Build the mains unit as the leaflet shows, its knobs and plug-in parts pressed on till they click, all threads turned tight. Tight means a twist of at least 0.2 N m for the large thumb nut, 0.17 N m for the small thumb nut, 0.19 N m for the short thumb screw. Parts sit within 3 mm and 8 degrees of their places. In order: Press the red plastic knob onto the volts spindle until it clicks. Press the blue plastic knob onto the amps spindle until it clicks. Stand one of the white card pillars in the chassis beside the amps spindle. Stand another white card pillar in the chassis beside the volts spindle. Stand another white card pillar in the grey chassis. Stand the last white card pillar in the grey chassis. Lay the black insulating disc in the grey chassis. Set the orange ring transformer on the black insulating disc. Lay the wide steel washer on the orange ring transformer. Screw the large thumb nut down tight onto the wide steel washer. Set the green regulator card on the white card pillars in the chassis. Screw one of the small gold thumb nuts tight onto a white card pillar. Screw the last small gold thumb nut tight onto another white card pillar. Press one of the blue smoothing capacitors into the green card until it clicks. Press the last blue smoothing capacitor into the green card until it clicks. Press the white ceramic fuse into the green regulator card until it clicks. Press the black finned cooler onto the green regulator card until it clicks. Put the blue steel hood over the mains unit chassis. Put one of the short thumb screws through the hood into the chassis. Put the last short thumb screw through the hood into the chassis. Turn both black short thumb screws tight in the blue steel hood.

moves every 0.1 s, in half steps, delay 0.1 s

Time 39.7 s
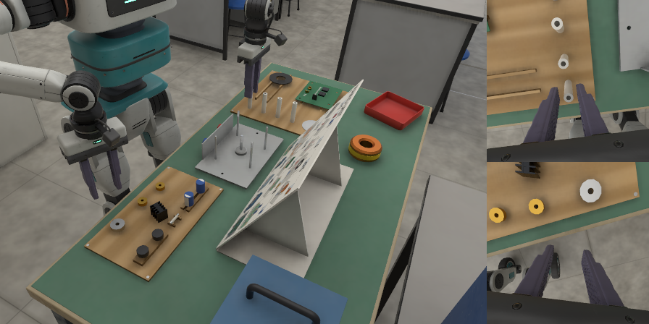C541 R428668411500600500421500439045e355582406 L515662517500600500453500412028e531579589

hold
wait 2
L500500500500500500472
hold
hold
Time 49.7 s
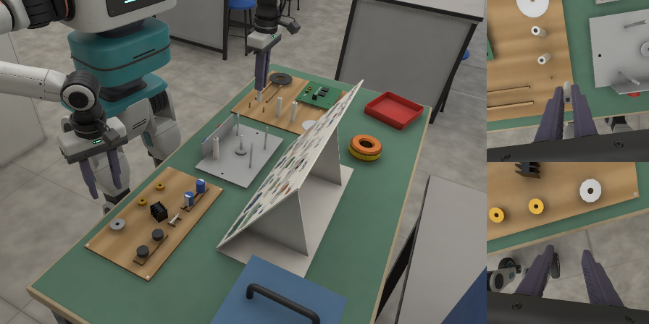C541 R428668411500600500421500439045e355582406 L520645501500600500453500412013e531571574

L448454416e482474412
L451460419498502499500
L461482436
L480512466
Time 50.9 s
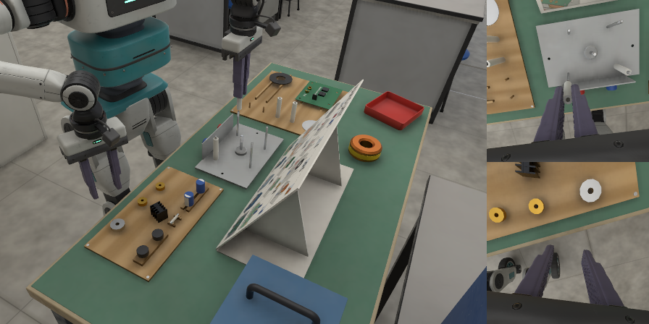C541 R428668411500600500421500439045e355582406 L505639478500600500452500412013e526567550

L498510499
L500512500
L500514500
L501518503495500502500
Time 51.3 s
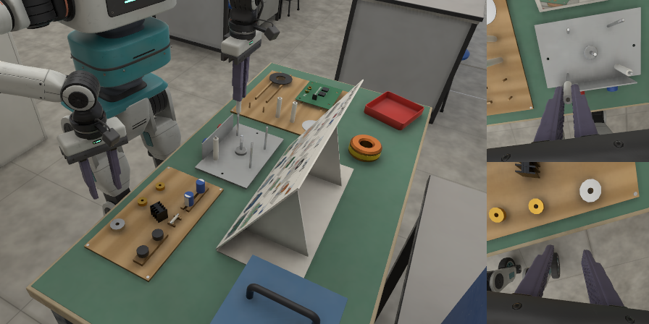C541 R428668411500600500421500439045e355582406 L505641477500600500452500412013e526568549

L503524508489500506500
L504522506
L501516498505500498500
L498510495514500493500
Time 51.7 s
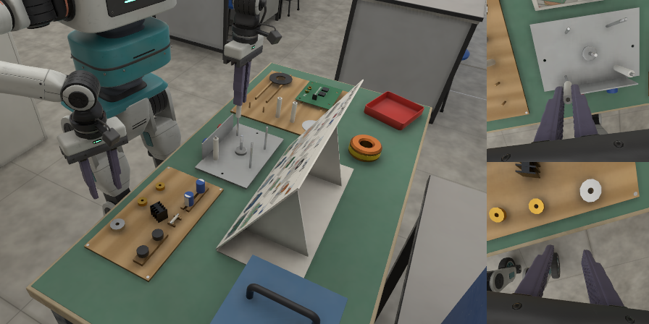C541 R428668412500600500421500439045e355582406 L505645478497600494452494412013e529571554

hold
hold
hold
hold
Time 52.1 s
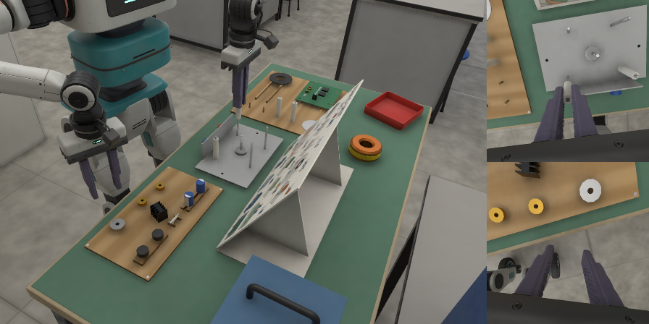C541 R428668411500600500421500439045e355582406 L505646478501600500452500412013e527571549

L498526499e500506496
L500552500e500516494
L500562500
L500556500
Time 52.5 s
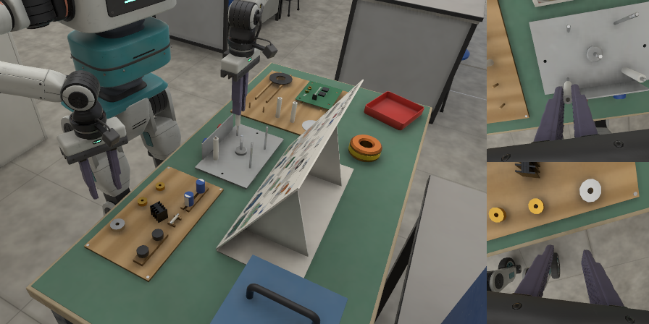C541 R428668411500600500421500439045e355582406 L505653477500600500452500412013e527573549

L500544500
L500528500
L500514500
hold
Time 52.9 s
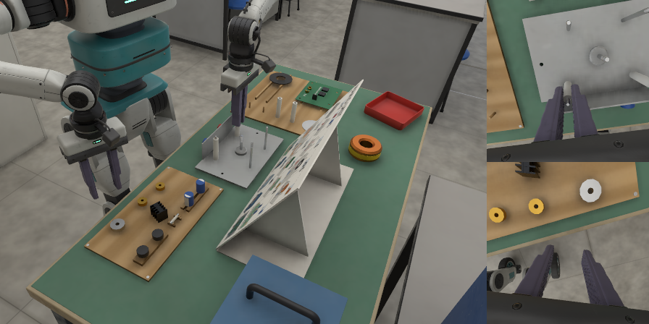C541 R428668411500600500421500439045e355582406 L505662477500600500452500412013e527578548

hold
L500502500500500500515
hold
hold
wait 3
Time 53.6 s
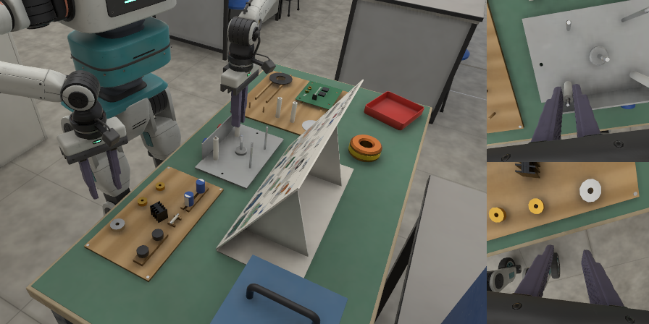C541 R428668411500600500421500439045e355582406 L505662477500600500452500412028e527578548

L500482500
L500450500
L514424512
L536416532
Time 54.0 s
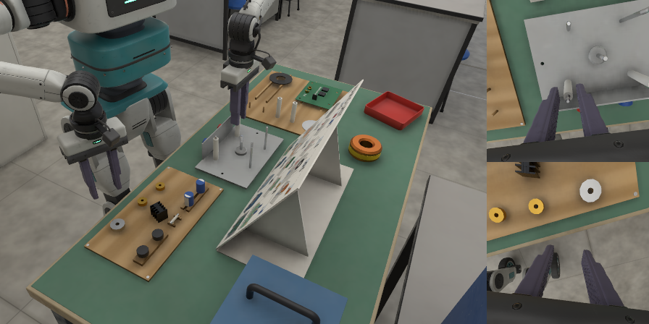C541 R428668411500600500421500439045e355582406 L505657477501600499452500412028e527576548

L560434553e512466566
L579468570502498501500
L590492581
L593502584
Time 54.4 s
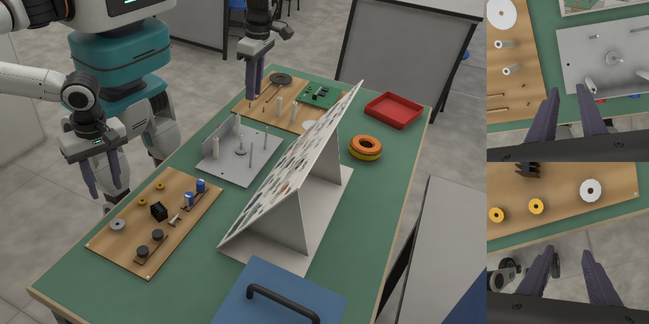C541 R428668411500600500421500439045e355582406 L520644490500600500453500412028e531571567

L582514573
L562532554e502514548
L538544533
L518546514
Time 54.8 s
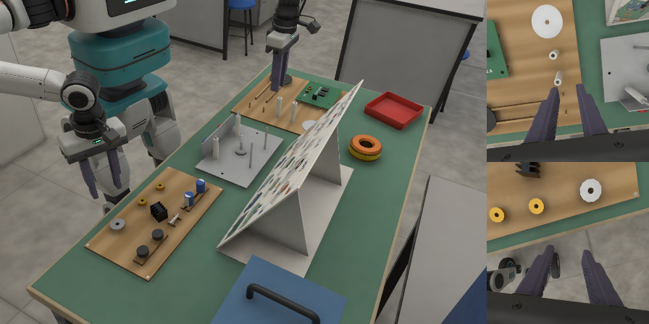C541 R428668411500600500421500439045e355582406 L535647503500600500453500412028e532573578

L507536505
L502516501
hold
hold
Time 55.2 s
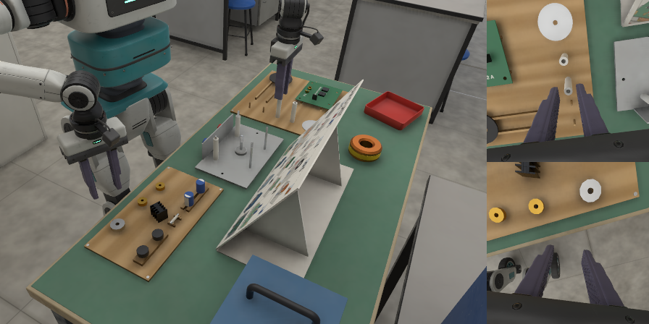C541 R428668411500600500421500439045e355582406 L537654505500600500453500412028e532576580

hold
L500518500
L500534500
L500540500
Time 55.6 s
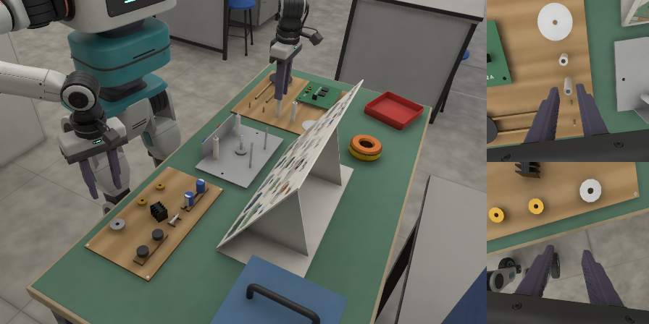C541 R428668411500600500421500439045e355582406 L537656506500600500453500412028e532577580

L500532500
L498520499
hold
L500500500
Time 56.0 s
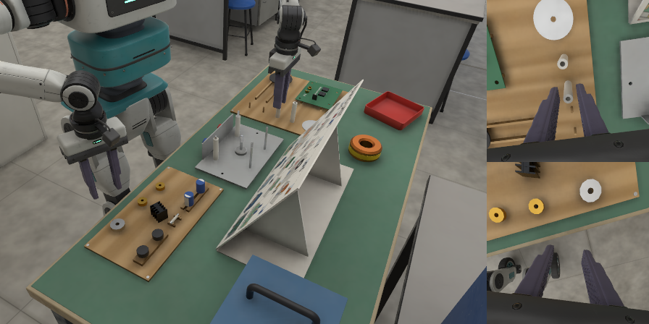C541 R428668411500600500421500439045e355582406 L537662505500600500453500412028e532580579

hold
hold
hold
L500500500500500500472
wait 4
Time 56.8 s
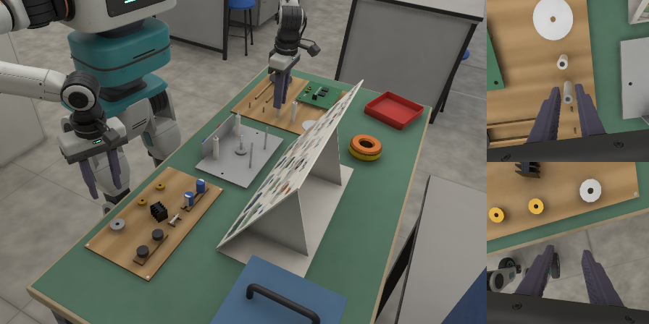C541 R428668411500600500421500439045e355582406 L537663505500600500453500412013e532580579

hold
L500480500
L499446497e497470501
L493420480
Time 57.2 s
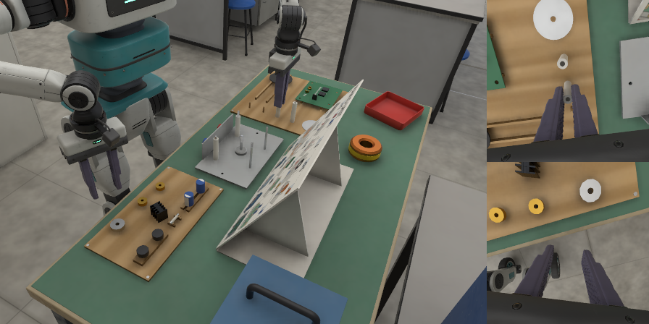C541 R428668411500600500421500439045e355582406 L537661505500600500453500412013e532580579

L480412448
L470426416
L460452393
L457472380e478482385
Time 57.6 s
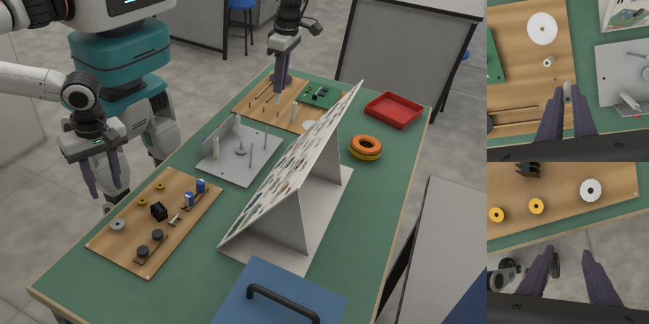C541 R428668411500600500421500439045e355582406 L533644495500600500453500412013e531572570

L456478378e467484380
L457476378e458490383
L456476378e446496385
L457478380e434502384
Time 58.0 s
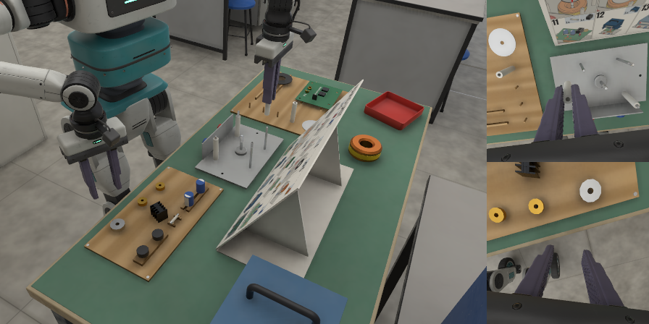C541 R428668411500600500421500439045e355582406 L522637466500600501453501412013e521568537

L459482385e419506386
L468496409
L482520445
L497530477
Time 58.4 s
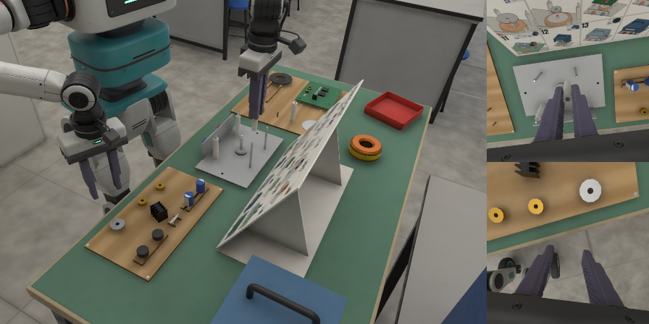C541 R428668411500600500421500439045e355582406 L514634445500600501453501412013e508570520

L502518494
hold
hold
hold
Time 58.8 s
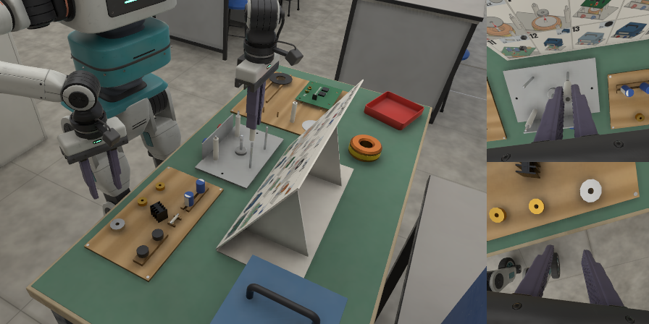C541 R428668411500600500421500439045e355582406 L513638442500600500453500412013e506573517

hold
L502504501
L503508499
L503512499
L500512500
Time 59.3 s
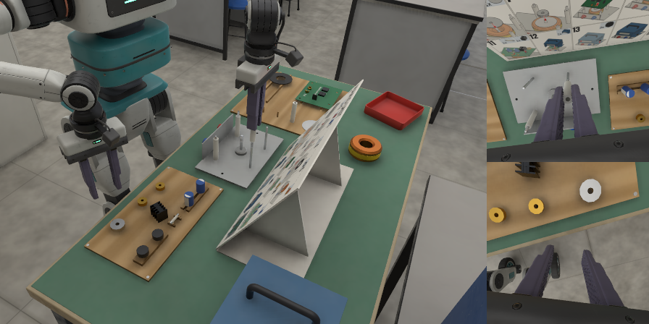C541 R428668411500600500421500439045e355582406 L514640442500600500453500412013e506573517

L500514500
L502516501
L502520505492502503500
L505524509487502505500
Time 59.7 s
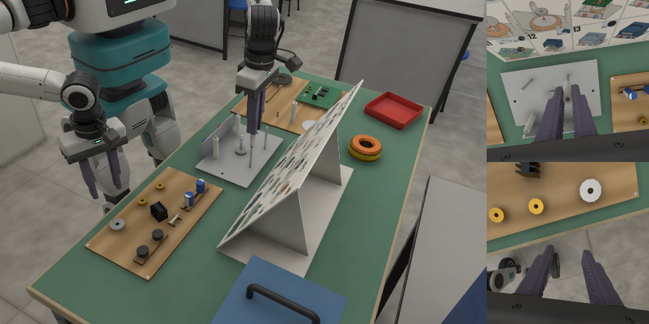C541 R428668411500600500421500439045e355582406 L514643442500600499453500412013e506575517

L503520503497500503500
L499512497510498496500
L498508495512498492500
L499502497506500496500
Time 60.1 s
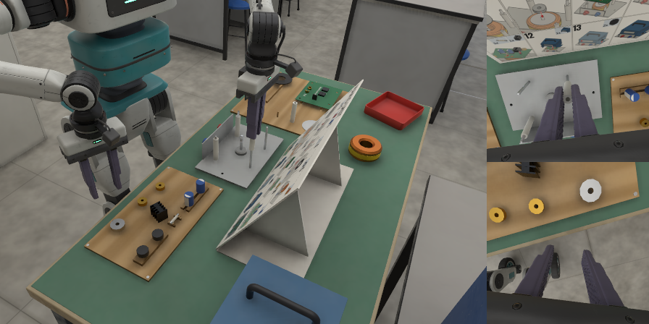C541 R428668411500600500421500439045e355582406 L514646442500600499453499412013e508577519

hold
hold
L500526500
L500550500
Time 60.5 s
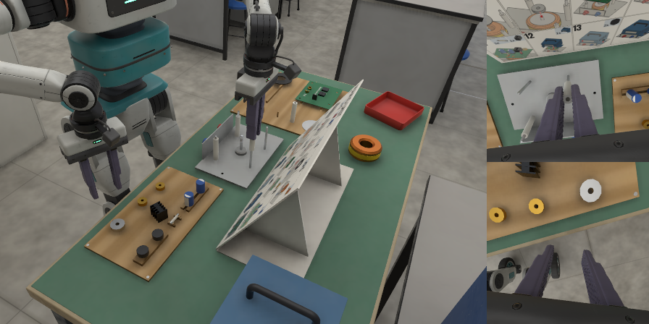C541 R428668411500600500421500439045e355582406 L514648442500600500453501412013e506578517

L500562500e501528498
L500558500e499524497
L500544500e499518502
L500528500
